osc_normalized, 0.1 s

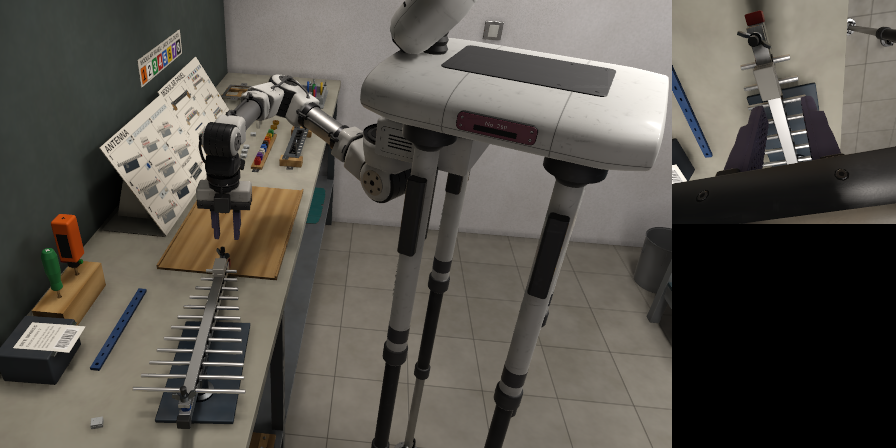R 501 277 219, 0 1 -100, -88 -48 -1, 32. Base. Camera -182 1115 917, 38 -76 -53, -88 -47 4

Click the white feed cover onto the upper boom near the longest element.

[-0.088, -0.035, 0.036, -0.003, 0.003, -0.001, 0.41, 0.000, 0.000, 0.000]
